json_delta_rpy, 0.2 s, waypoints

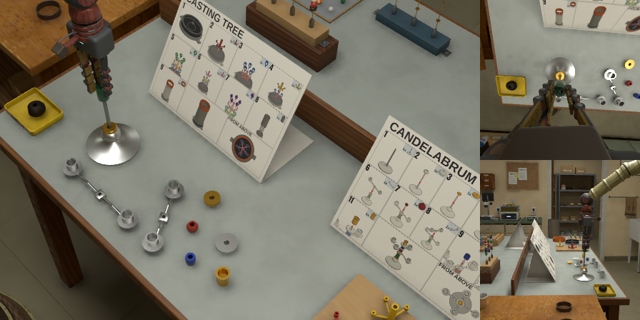R 615 -81 216, 1 1 -100, 27 -96 -1, 24. Camera 200 -1184 1382, 37 50 -78, 81 -58 1

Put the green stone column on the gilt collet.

{"arm": {"position": {"x": -1.7, "y": 0.0, "z": -71.4}, "rotation": {"roll": -0.1, "pitch": 0.3, "yaw": 0.8}, "grip": 0.09}}
